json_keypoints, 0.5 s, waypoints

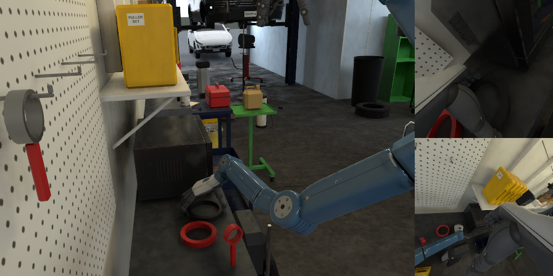R 600 58 834, 0 0 -100, 100 0 0, 136, tips 21 -15 175, 30 148 177, 6 149 178, -18 150 173, -40 147 146. L 929 85 16, 1 -1 -100, -94 -35 -1, 136, tips 22 22 170, 30 -160 171, 5 -162 170, -18 -156 169, -40 -153 142. Camera 135 1117 851, 56 -75 -35, -81 -59 -3
{"right": {"points": [600.2, 57.6, 954.5, 521.9, 57.6, 834.6, 678.2, 57.6, 834.4], "thumb": [21.2, -15.5, 175.3], "index": [29.9, 148.5, 177.0], "middle": [5.6, 149.2, 177.9], "ring": [-17.8, 149.7, 172.7], "little": [-39.9, 147.0, 145.9]}, "left": {"points": [927.8, 85.5, 135.8, 855.5, 57.5, 15.4, 1002.0, 111.9, 16.2], "thumb": [22.3, 21.9, 170.5], "index": [30.1, -159.6, 170.8], "middle": [5.3, -161.5, 169.6], "ring": [-17.9, -156.0, 168.9], "little": [-39.6, -152.9, 142.1]}}

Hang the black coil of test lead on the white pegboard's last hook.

{"right": {"points": [601.0, 57.6, 954.2, 522.8, 57.6, 834.3, 679.1, 57.6, 834.2]}, "left": {"points": [921.1, 93.9, 201.9, 849.0, 68.4, 81.0, 995.5, 121.6, 82.8], "thumb": [20.6, -9.2, 175.6], "index": [29.1, -136.7, 176.8], "middle": [5.6, -151.0, 172.0], "ring": [-17.6, -151.3, 170.2], "little": [-39.6, -152.9, 142.3]}}
